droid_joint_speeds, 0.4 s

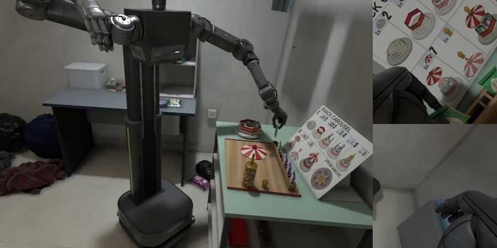R joints 53 114 -29 119 -74 69 -163, 370 -432 600, 0 0 -100, 100 0 0, 81, tips 13 -10 103, 18 89 104, 3 90 105, -11 90 102, -24 88 86. L joints 52 58 -89 75 31 -42 83, 533 437 132, -4 2 -100, -86 -51 2, 5, tips 13 -24 104, 13 -47 106, 5 -37 60, -8 -34 54, -17 -33 49. Torso joints 941. Base. Camera 1046 -730 720, -65 61 -45, 67 74 5

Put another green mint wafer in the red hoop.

[-0.01, -0.01, 0.00, -0.01, -0.01, 0.00, 0.00, 0.00, 0.000, 0.000, 0.000, 0.000, 0.000, 0.000, 0.000, 0.000, 0.000, 0.000, 0.000, 0.000, 0.000, 0.000, 0.000, 0.36, 0.40, -0.66, -0.01, 1.10, 1.04, -1.83, 0.98, 0.000, 0.000, 0.000, 0.000, 0.000, 0.000, 0.000, 0.000, 0.000, 0.000, 0.000, 0.000, 0.000, 0.000, 0.000, 0.000, 0.000, 0.000, 0.000]
